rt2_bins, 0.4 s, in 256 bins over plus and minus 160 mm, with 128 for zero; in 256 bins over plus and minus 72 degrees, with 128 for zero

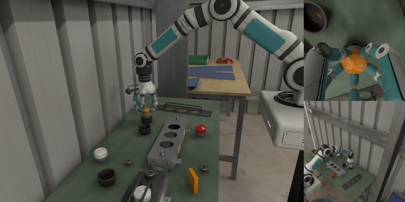R 678 -98 76, 0 0 -100, 5 -100 0, 42, tips 0 -27 146, 27 -8 146, 17 24 146, -18 25 146, -28 -9 146. Base. Camera 338 824 490, 29 -89 -35, -95 -30 -4

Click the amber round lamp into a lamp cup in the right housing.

0 127 128 103 128 128 128 211 128 128 128 128 127 129 128 128 128 127 127 128 127 128 129 128 128 128
